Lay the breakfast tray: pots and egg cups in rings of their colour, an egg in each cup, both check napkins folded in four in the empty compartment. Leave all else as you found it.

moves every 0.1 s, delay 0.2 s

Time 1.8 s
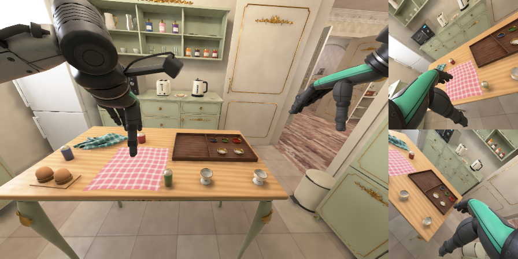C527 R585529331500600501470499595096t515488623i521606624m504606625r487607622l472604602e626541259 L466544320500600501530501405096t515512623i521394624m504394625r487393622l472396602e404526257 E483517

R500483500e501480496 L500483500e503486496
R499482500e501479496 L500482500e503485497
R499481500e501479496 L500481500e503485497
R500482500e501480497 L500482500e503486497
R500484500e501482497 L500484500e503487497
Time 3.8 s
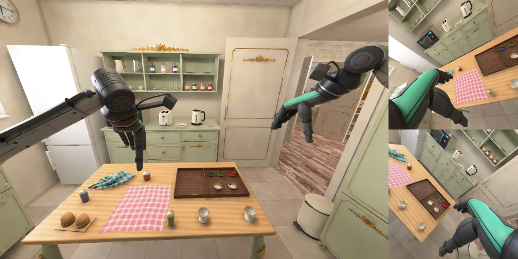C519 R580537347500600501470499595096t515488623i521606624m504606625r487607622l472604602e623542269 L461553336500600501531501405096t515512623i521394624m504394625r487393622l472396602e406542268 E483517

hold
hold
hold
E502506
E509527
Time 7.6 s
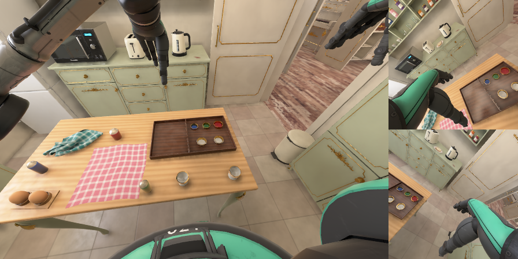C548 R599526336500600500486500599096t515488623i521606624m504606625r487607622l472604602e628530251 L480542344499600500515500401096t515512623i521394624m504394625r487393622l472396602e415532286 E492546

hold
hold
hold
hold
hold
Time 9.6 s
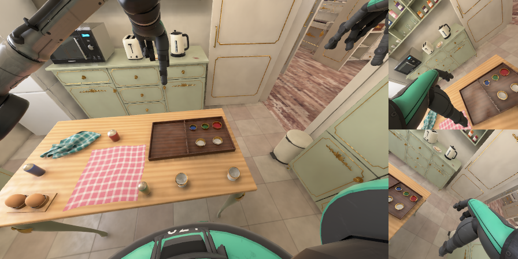C548 R599525336500600500486500599096t515488623i523605624m506606625r488552605l476562606e629530252 L480541344500600501515501401096t515512623i523394624m506394625r490460566l479461560e415533287 E492546

Rr501499484l500498474
Rl500501494
Rr500500499l501500498
Rr500500499l501500498
hold
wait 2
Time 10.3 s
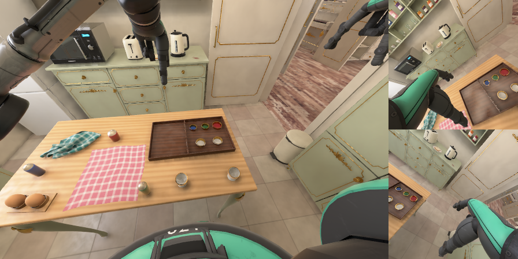C548 R599525336500600500486500599096t515488623i523606624m506606625r490540566l479539560e629530252 L480541344500600501515501401096t515512623i523394624m506394625r490460566l479461560e415533287 E492546

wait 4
Re500500500
R496502499500499500500t500505501i500492501m500495500e500502500 L496501499t500495501i501508501m500505500
R490507497500498500500t500510501i500486501m500489500e501506500 L488505497500499500500t500490501i501514501m500511500e487497492
R480514494500497500500t500508501i501493501m500488500e501513500 L476510495500498500500t500489501i500514501m500512500e476498485
R469521490500495500500t500506500i501496500m500495500e499524506 L463515493500497500500t500487500i500512500m500512500e467503479
R461527487500494500500t500505500i500498500m500495500e494540516 L454520491500497500500t500488500i500504500m500512500
R456532486500493500500t500507501i500496500m500497500l500500499e493540514 L449523489500497500500t500495500i500504500m500505500
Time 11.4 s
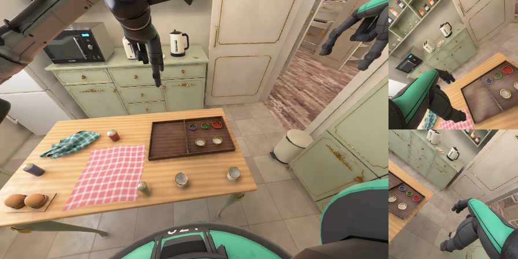C548 R592531334500600500482500598082t515497624i524595626m506595625r490540566l479539560e628535252 L471545342500600501517501401076t515500624i524411626m506407625r490460566l479461560e406533282 E492546

R454533486500492500500t500502500i500500499m501499500 L448523490500497500500t500495500i500503500m500505500
R456534485499492500500t500506500i500498500m500498500 L447523490499496500500t500494500m500501500r500500499l500500499
R456533485500493500500t500512500i500495501m500494500r500500497l500501498 L448523489499496500500t500499500i500501500r501500500
R456533485500493501500t500499500i500500501m500499500r500501500l500500501 L448523489500496500500t500496500i500502500m500503500
R456533485500493501500i500502500r500500501l500500501 L448524489500496500500t500501500i500500499m500501500
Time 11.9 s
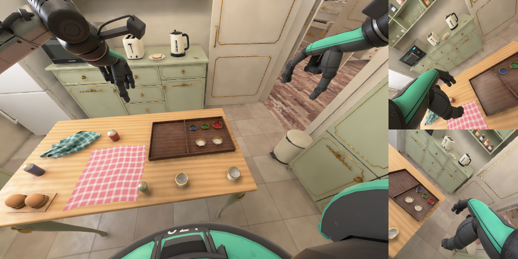C548 R572546328501600500471500596072t515504625i524591625m506592625r490540566l479539559e626548256 L447556337500600501522501403060t515490624i524416626m506414625r490460566l479461560e391539267 E492546

R456533486499492501500 L447524489500496500500i500500499
R457532489500492500500 L449522490500496500500i500499500r499500500
R460530495500493500500e498494512 L453521490499497500500
R462529500500494501500e488514523 L455520491499497500500
R458529502500494501500e478534532 L453521491500496500500
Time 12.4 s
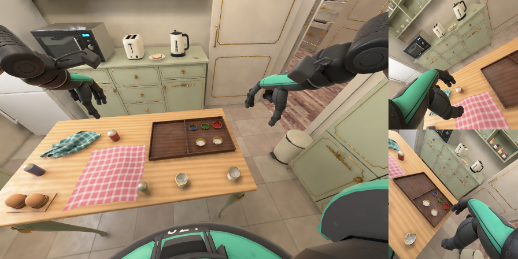C548 R549563321501600500458500591074t515502625i524592626m506591625r490540566l479539560e626549257 L421568332500600501529501404059t515490624i524416625m506416625r490460566l479461559e378541244 E492546

R454531500500493501500 L450523491500496500500
R452531495500492500500 L448523490500496500500
R453531490500493500500 L447524489500496500500
R455531485501493501500 L447523489500496500500
R457531482501493501500 L447523489500496500500
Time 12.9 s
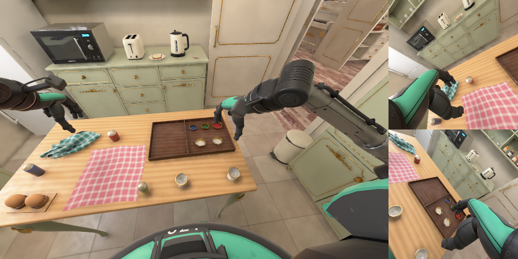C548 R527579320500600499448501585074t515502625i524592626m506591625r490540566l479539560e615563271 L396579327500600500535500406060t515490624i524416625m506416625r490460566l479461559e374537225 E492546

R459531477500493500500 L448523490501496500500
R460531474500493500500 L448524490501496500500
R462532473500493500500 L448523490500496500500
R463533474500493501500 L448523489500496500500
R463535479500493501500 L448523489500496501500
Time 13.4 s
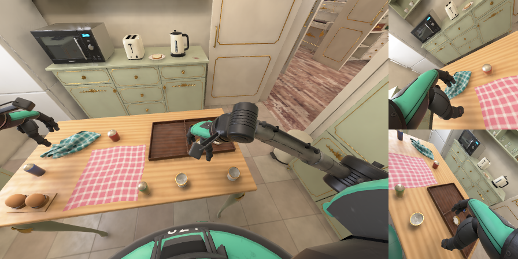C548 R504597308500600500437501577074t515502625i524592626m506591625r490540566l479539560e598580277 L366593321500600500541500409060t515490624i524416625m506416625r490460566l479461559e375532214 E492546

R465537485500493500500 L447524489500496501500
R472538491501495500500 L448524490500496500500
R481537494 L449524490501496500500
R491532497500499501500 L453525491501497500500
R497524499 L459526492500497501500
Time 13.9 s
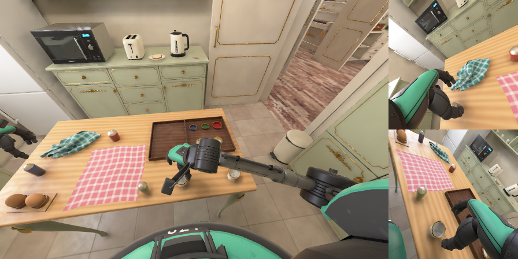C548 R488616301501600500430500571074t515502625i524592626m506591625r490540566l479539560e588589274 L340605315501600500547500412060t515490624i524416625m506416625r490460566l479461559e375534216 E492546

R501514500 L474525495500498501500
L487522497
L496513499
L499504500
hold
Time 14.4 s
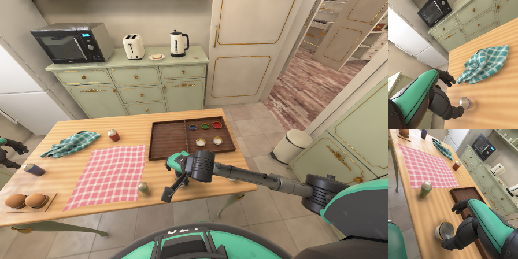C548 R487622300500600500429500571074t515502625i524592626m506591625r490540566l479539560e588590272 L327616312500600500550500413060t515490624i524416625m506416625r490460566l479461559e374539220 E492546

hold
hold
R503504499
R506509497t500502500i500498500m500497500
R506514497t500504500i500496500m500495500
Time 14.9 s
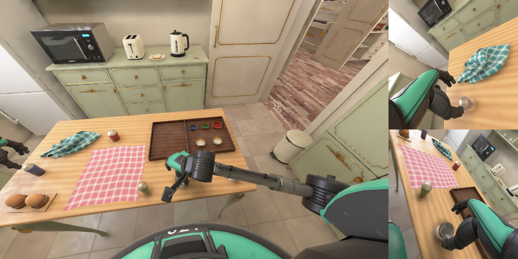C548 R488623300500600500429500571074t515502625i524592626m506591625r490540566l479539560e589590271 L327616312500600500550500413060t515490624i524416625m506416625r490460566l479461559e374539221 E492546

R505515498m500496500
R503515499t499500500i500501500m500499500
R501513499t500505500i500498500m500498500r500500499l500500499
R500508500t500501500i500499500m500499500r499500500l501500500
R500503500t500502500i500499500m500498500r500500499
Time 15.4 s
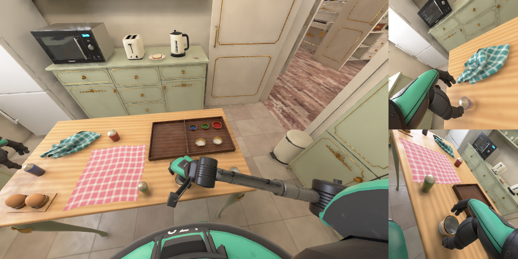C548 R490629299500600500429500570068t515505625i524590626m506587625r490540566l478539560e591590269 L327616313500600500550500413060t515490624i524416625m506416625r490460566l479461559e374539221 E492546

Rt500499500i500499500m500501500r500500501
Rt500502500i500498500m500497500
Rt500504500i500496500m500496500
Ri500496500
Rt500499500i500501500m500499500
Rt500504500i500499500m500497500r500500499l500500499
Rt500501500i500498500m501500500l499500500
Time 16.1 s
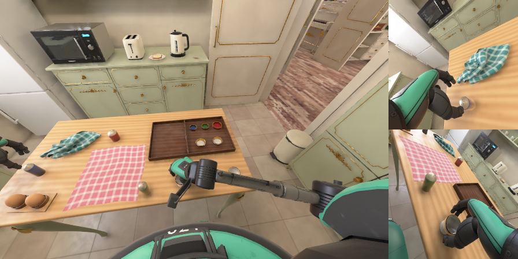C548 R490631299500600500429500571058t515510625i524585626m506582625r490540566l479539560e591591268 L327616312500600500550500413060t515490624i524416625m506416625r490460566l479461559e374539221 E492546

Rt500502500i500498500m500499500l500500499
Rt500499500i500498500m500501500l500500501
Rt500502500i500498500m500497500l501500500
Rt500504500i500495500m500495500
Rm500495500
Rt500504500i500495500m500495500
Rt500504500i500495500m500495500
Rt500504500i500494500m500495500
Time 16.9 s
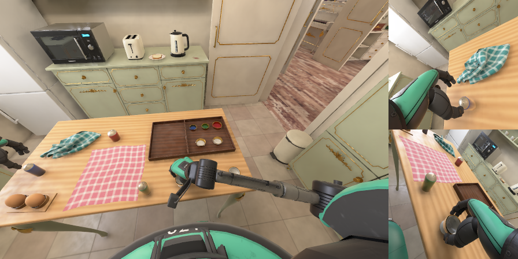C548 R490631299500600500429500571046t515515625i524578626m506576625r490540566l479539559e591591268 L327616312500600500550500413060t515490624i524416625m506416625r490460566l479461559e374539221 E492546

Rt500499500i500494500m500500499
Ri500494500
Rt500505499i500498499m500497499
Rt501511498i500498499m500495499r500501498l500500498
R500498500t501514498i499497499m500494499r500500497
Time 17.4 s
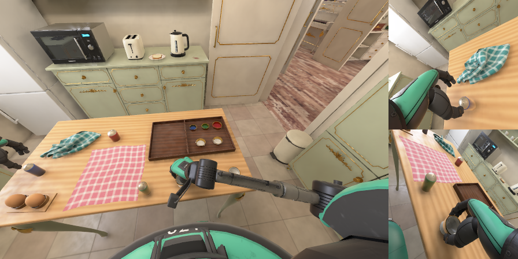C548 R490631299500600500429500571044t515514625i524572626m506575625r490540566l479539559e591591268 L327616312500600500550500413060t515490624i524416625m506416625r490460566l479461559e374539221 E492546

R500491500r500500497l501500497
R500480500t500511499i499495499r500500497
R501466501t500510499m500494499r500500497l501501497e498494513
R503456504r500500497e497491517
R510455513500503500500e501488517
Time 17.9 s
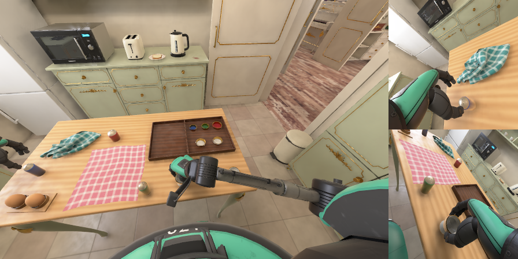C548 R490626299500600500429500571041t516517624i524573625m506574625r490540562l479539556e591590269 L327616312500600500550500413060t515490624i524416625m506416625r490460566l479461559e374539221 E492546

R518461524500505500500r500501497l500500498
R527476535500507499500
R532489542500508499500
R535498546500509500500r499501498l500501499
R535499546500510500500
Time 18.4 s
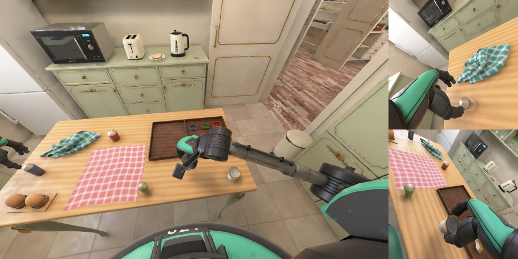C548 R498608310500600500435500576041t516517624i524573625m506574625r490541558l479540553e594584276 L327616312500600500550500413060t515490624i524416625m506416625r490460566l479461559e375539221 E492546

R535500545500510500500
R534499545500509500500r500501499l500501499
R535500545500509500500
R535500545500509500500
R533500543501509500500
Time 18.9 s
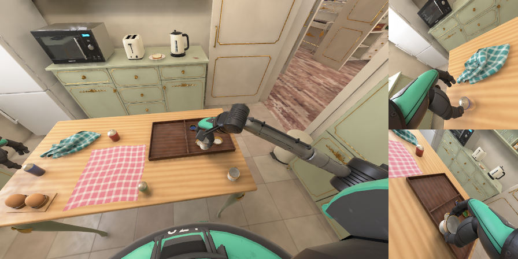C548 R516607334500600500448500585041t516517624i524573625m506574625r490542556l478541551e603577275 L327616312500600500550500413060t515490624i524416625m506416625r490460566l479461559e374539221 E492546

R531500540501509500500
R524500532501507500500
R517500522500504500500
R508499511500502499500
hold
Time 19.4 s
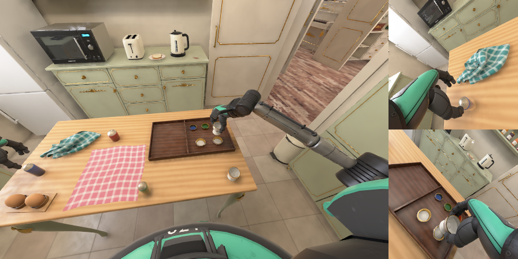C548 R531608353499600500461500592041t516517624i524573625m506574625r490542556l478542551e605573276 L327616312500600500550500413060t515490624i524416625m506416625r490460566l479461559e374539221 E492546

hold
hold
R502509499
R503520498
R505532497
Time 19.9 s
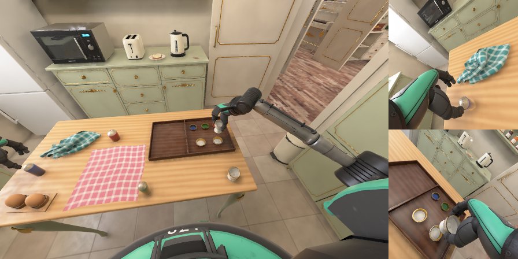C548 R532608355500600500462500592041t516517624i524573625m506574625r490542556l478542551e605573277 L327616312500600500550500413060t515490624i524416625m506416625r490460566l479461559e374539221 E492546

R505537497
R503535497
R501527498
R500520499
R500517500t499511499m500493498r500501500
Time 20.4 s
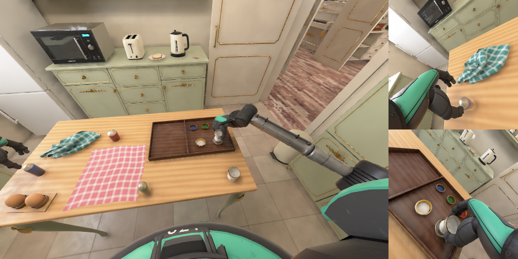C548 R534624354500600500462501592041t516517624i524573625m506574625r490542556l478542551e605576273 L327616312500600500550500413060t515490624i524416625m506416625r490460566l479461559e374539221 E492546

R500510500e500500499
hold
R501501500
hold
Rt500508499i500497500m500495499
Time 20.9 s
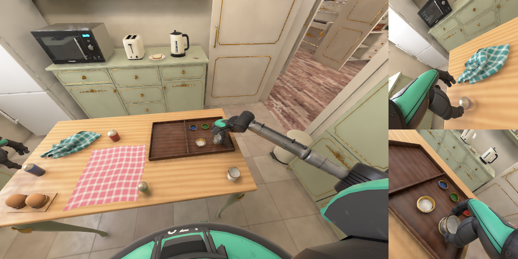C548 R534629354500600500462500592041t515517625i524572625m507573625r490543556l478542551e604578272 L327616313500600500550500413060t515490624i524416625m506416625r490460566l479461559e374539221 E492546

Rt500503500i500499500m500498500
Rt500499500i500501500m500501500
Rt500499500m500501500
Rt500498500i500502500m500502500
Rt500498500i500503500m500503500
Rt500495500i500507500m500506500r500499501l500499501
Rt500491500i500512500m500511500r500500503l500500503
Ri500511500m500510500r500499504l500499503
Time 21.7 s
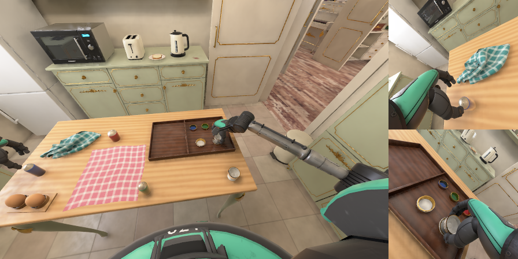C548 R534630354500600500462500592047t515514625i524575625m507577625r490543556l478542551e604578272 L327616313500600500550500413060t515490624i524416625m506416625r490460566l479461559e374539221 E492546

Rm500507500r500499503l501497504
Ri500503500r500497504l501498505
Rr500498504l500500503
R500498500l500501503
R500491500r500500502l500500502
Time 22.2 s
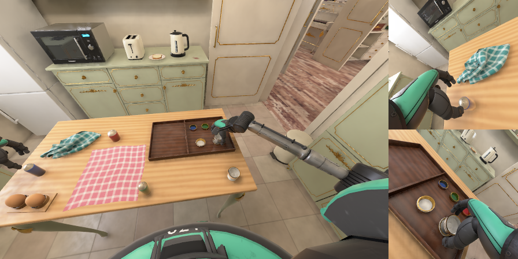C548 R534630354500600500462500592067t515506625i524587625m507588625r490541561l479539556e604578272 L327616313500600500550500413060t515490624i524416625m506416625r490460566l479461559e374539221 E492546

R500481500r500500502
R501468500
R503458500
R514456500500501500500
R527462500500502500500
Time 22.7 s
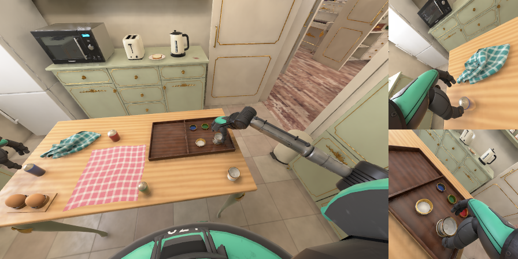C548 R534623354500600500462500592067t515505625i524588625m507588625r490540565l478539559e605576273 L327616312500600500550500413060t515490624i524416625m506416625r490460566l479461559e374539221 E492546

R542475501500503500500
R551488501499504501500
R553495500499504501500
R549496500500504500500
R538497501
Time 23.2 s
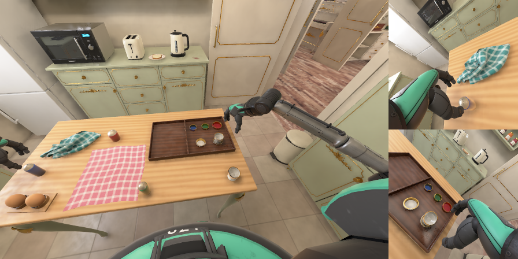C548 R552607354500600500466500594067t515505625i524588625m507588625r490540565l478539560e618562266 L327616313500600500550500413060t515490624i524416625m506416625r490460566l479461559e374539221 E492546

R526498501500502500500
R514499500
R505499500
hold
hold
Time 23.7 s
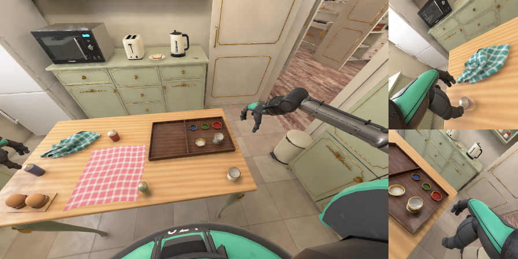C548 R566606354499600500470499595067t515505625i524588625m507588625r490540565l478539560e623555261 L327616313500600500550500413060t515490624i524416625m506416625r490460566l479461559e374539221 E492546

L501508496
L503516492t500497500i500503500m500503500
L503523490i500501500m500501500
L503525491t500493500i500503500m500503500r500499498l500500499
L502525494t500497500i500503500m501503500r500499500l500500501
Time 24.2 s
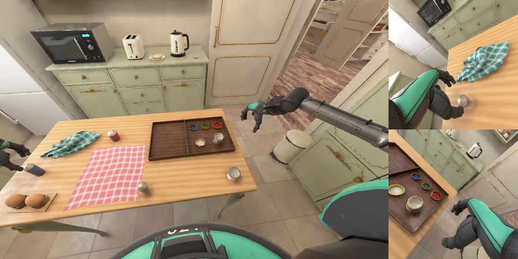C548 R567605354500600500470500595067t515505625i524588625m507588625r490540565l478539560e623555261 L328620311500600500550500413057t515489624i524417625m506417625r490460566l479461559e374540220 E492546

L501520498t500497500l501500500
L500511500t500501500m500502500r500500501
L500504500i500501500
L500500500
Lt500498500i500503500m500503500
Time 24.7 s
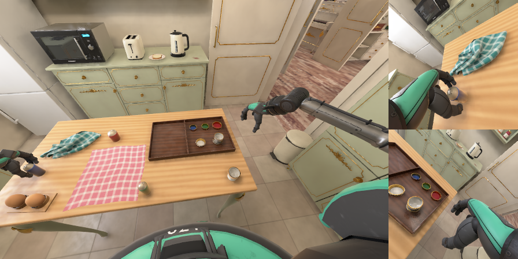C548 R567605354500600500470500595067t515505625i524588625m507588625r490540565l478539560e623555261 L328630309500600500550500413050t515485624i524420625m507420625r490459566l479461559e375542222 E492546

Li500501500m500501500
Lt500493499i500503499m500503499r500500499l500500499
Lt500497500i500503500m500503500r500501500l500500501
Lt500497500i500502500l499500500
Lt499500500r500500501l500500501
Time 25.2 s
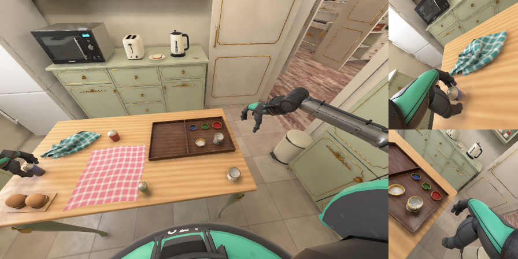C548 R567605354500600500470500595067t515505625i524588625m507588625r490540565l478539560e623555261 L328630309500600500550500413043t515482624i524423625m506423625r490460566l479461559e375543222 E492546

Lt500498500i500501500m500501500
Lt500493499i500503500m500503499r500499498l501500498
Lt500496500i500504500m500505500r500500499l501500500
Lt500497500i500504500r500500501
Lt500504500i500504500m500504500r500500501l500500501
Lt500504500i500504500m500505500
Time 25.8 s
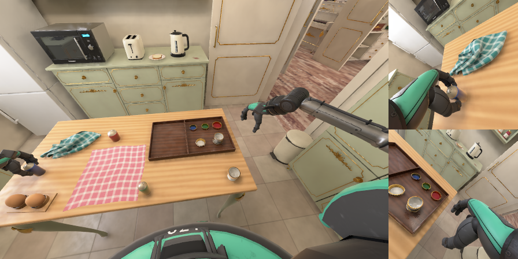C548 R567605354500600500470500595067t515505625i524588625m507588625r490540565l478539560e623555261 L328630309500600500550500413033t515477624i524428625m506428625r490460565l479461559e375543222 E492546

Li500504500m500505500
Li500504500m500505500
Li500505500m500505500
Li500505500m500505500
Li500501500m500505500
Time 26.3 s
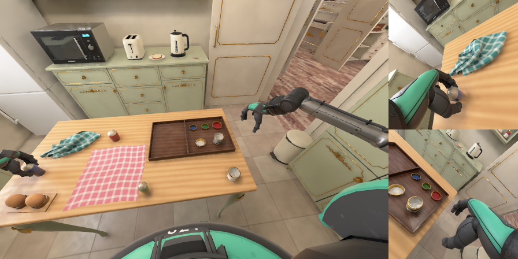C548 R567605354500600500470500595067t515505625i524588625m507588625r490540565l478539560e623555261 L328630309500600500550500413031t515480624i524433625m506436625r490460566l479461560e375543222 E492546

Li500499500m500505500
Lt500495499i500502499m500501499
Lt500490499i499505499m500502498r500500497l500499498
L500498500t500491499i499504499m500501498l501500497
L500491500t500494500m500502499r500500497l501500497
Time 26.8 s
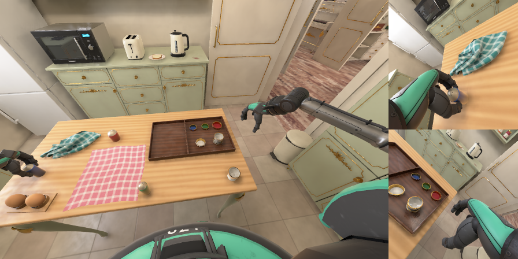C548 R567605354500600500470500595067t515505625i524588625m507588625r490540565l478539560e623555261 L328630309500600500550500413028t515481624i524436625m506439626r490460566l479461560e375543222 E492546

L500480500t501494499m500503499r500500497l501500498
L501466501t501492499i500504499r500500497l500500498
L503455502r500500497l500500498
L514453505500502500500t501491499i500505499m500504499r500500497l500499498
L527459510500503500500t501490498m500504498l501499498
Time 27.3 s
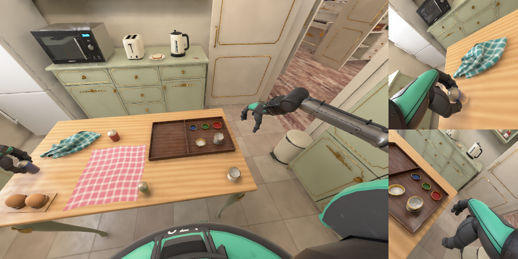C548 R567605354500600500470500595067t515505625i524588625m507588625r490540565l478539560e623555261 L329620309500600500550500413027t515480624i524436625m506439625r490460561l479461555e375539219 E492546

L541475516500505500500t501489498i499506498m500505498r500499497l501499498
L549488520500507499500t501487498i499508498m500507498l500499498
L553497521499507499500m500506498
L553499521500507500500
L553500521500507500500r500499499l500499499
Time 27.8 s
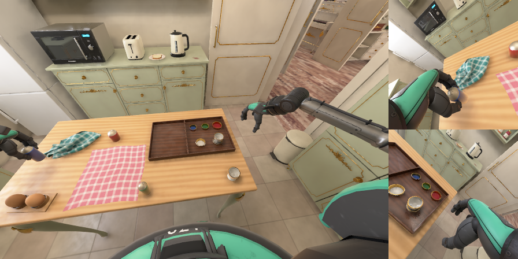C548 R567605354500600500470500595067t515505625i524588625m507588625r490540565l478539560e623555261 L346606316500600500543500410026t515479624i524436625m506440625r490459557l479459552e374533215 E492546

L553500521500507499500
L553499521500507499500
L553499521500507500500i498507498r499498499
L553499521500507500500e501511521
L553500521500507500500e503513525
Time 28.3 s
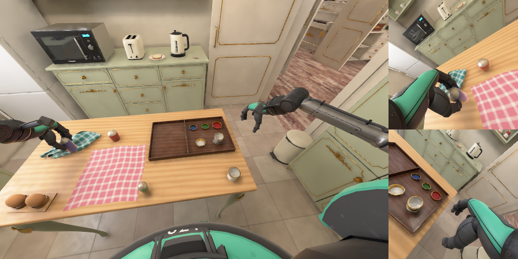C548 R567605354500600500470500595067t515505625i524588625m507588625r490540565l478539560e623555261 L376606328500600500531500405026t515479624i524436625m507440625r490458556l478458551e374540222 E492546

L552499521500507500500e504514526
L553501520500507499500
L553499521500507499500
L553498521500507500500
L553499521500507500500
